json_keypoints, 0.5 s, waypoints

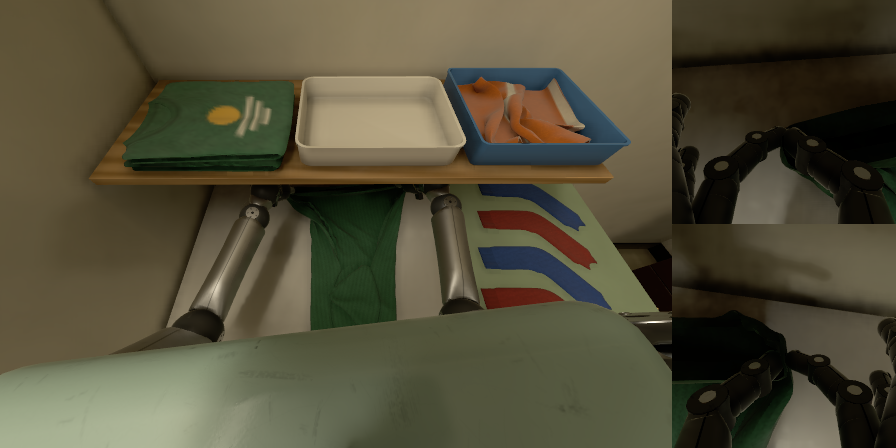R 675 -327 847, 67 -3 -74, 8 -99 11, 0, tips 0 -9 146, 23 78 145, 0 8 148, -23 78 145. L 693 125 845, 66 -5 -75, -20 -97 -11, 0, tips 0 7 144, 23 -78 145, 0 -4 148, -23 -78 146. Base. Head -6 59. Camera 122 -8 1511, 51 -6 -86, -11 -99 0
{"right": {"points": [594.5, -324.4, 936.4, 673.7, -317.6, 845.9, 675.3, -337.4, 848.0], "thumb": [0.0, -9.3, 146.1], "index": [23.0, 77.5, 144.8], "middle": [0.0, 8.5, 147.6], "ring": [-23.0, 77.7, 145.1]}, "left": {"points": [613.5, 131.0, 934.9, 691.3, 115.1, 844.3, 695.3, 134.6, 846.5], "thumb": [0.0, 7.3, 143.9], "index": [23.0, -77.8, 145.3], "middle": [0.0, -3.8, 148.3], "ring": [-23.0, -77.5, 145.5]}, "base": [0.0, 0.0, 0.000], "head": [-0.110, 1.026]}

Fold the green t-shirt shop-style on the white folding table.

{"right": {"points": [597.1, -325.3, 913.2, 676.9, -318.0, 823.2, 678.5, -337.8, 825.2], "thumb": [0.0, 25.5, 122.3], "index": [23.0, 77.3, 144.9], "middle": [0.0, -40.2, 107.1], "ring": [-23.0, 78.0, 145.3]}, "left": {"points": [619.0, 131.4, 910.5, 697.3, 114.6, 820.5, 701.5, 134.5, 822.8], "thumb": [0.0, -6.3, 137.4], "index": [23.0, -77.4, 144.7], "middle": [0.0, 23.5, 131.8], "ring": [-23.0, -76.7, 145.5]}, "base": [0.1, 0.0, 0.000]}
